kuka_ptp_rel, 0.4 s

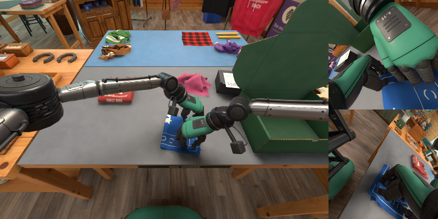R joints 95 59 -115 121 98 -36 -36, 363 -94 28, 0 0 -100, 6 100 0, 17, tips 15 30 124, 20 61 126, 4 64 125, -13 66 123, -28 67 110. L joints 83 15 -97 78 100 -45 -35, 472 -112 26, 0 0 -100, 0 100 0, 17, tips 15 -31 124, 21 -63 126, 4 -64 125, -13 -65 122, -29 -66 110. Torso joints 251. Base. Head 0 43. Camera 133 0 499, 65 0 -76, 0 -100 0

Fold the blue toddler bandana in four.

R: PTP_REL {A1 0.02, A2 0.86, A3 0.16, A4 0.23, A5 0.52, A6 -0.41, A7 -0.88}
R: GRIP(28.1)
R: SET_thumb({thumb_x 0.0, thumb_y 1.1, thumb_z 0.4})
R: SET_index({index_x 0.3, index_y 1.2, index_z -1.2})
R: SET_middle({middle_x -0.6, middle_y 2.6, middle_z -0.2})
R: SET_ring({ring_x 0.7, ring_y 1.1, ring_z 0.3})
R: SET_little({little_x 0.9, little_y 1.9, little_z 0.1})
L: PTP_REL {A1 -0.05, A2 -0.95, A3 -0.02, A4 -0.51, A5 -0.36, A6 0.08, A7 0.62}
L: GRIP(28.4)
L: SET_index({index_x 0.1, index_y 1.3, index_z -0.6})
L: SET_middle({middle_x 0.1, middle_y -2.7, middle_z -0.2})
L: SET_ring({ring_x 0.4, ring_y -1.2, ring_z 0.0})
L: SET_little({little_x 0.8, little_y -1.5, little_z -0.8})
